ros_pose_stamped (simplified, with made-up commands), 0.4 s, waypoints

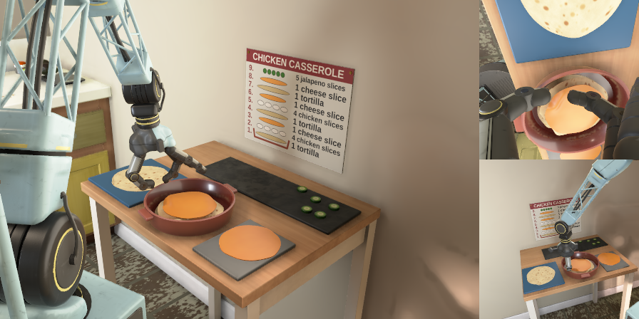R 604 197 930, 9 -5 -99, 89 -45 10, 24, tips 0 -25 158, 30 121 160, 0 23 160, -30 125 157. Base. Camera -273 -534 1496, 80 44 -40, 49 -87 2
pose: {position: {x: 0.6036, y: 0.1971, z: 0.9304}, orientation: {x: 0.852, y: 0.522, z: 0.025, w: 0.045}}
gripper: {position: 0.0239}
thumb: {thumb_x: 0.0000, thumb_y: -0.0246, thumb_z: 0.1579}
index: {index_x: 0.0303, index_y: 0.1209, index_z: 0.1604}
middle: {middle_x: 0.0000, middle_y: 0.0226, middle_z: 0.1600}
ring: {ring_x: -0.0303, ring_y: 0.1246, ring_z: 0.1569}
base: {forward: 0.0000, left: 0.0000, turn_left: 0.000}

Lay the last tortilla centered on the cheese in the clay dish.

pose: {position: {x: 0.6181, y: 0.2399, z: 0.9271}, orientation: {x: 0.689, y: 0.723, z: 0.029, w: 0.026}}
gripper: {position: 0.0244}
thumb: {thumb_x: 0.0000, thumb_y: -0.0251, thumb_z: 0.1580}
index: {index_x: 0.0303, index_y: 0.1237, index_z: 0.1576}
middle: {middle_x: 0.0000, middle_y: 0.0227, middle_z: 0.1600}
ring: {ring_x: -0.0303, ring_y: 0.1247, ring_z: 0.1565}
base: {forward: -0.0003, left: 0.0000, turn_left: 0.000}
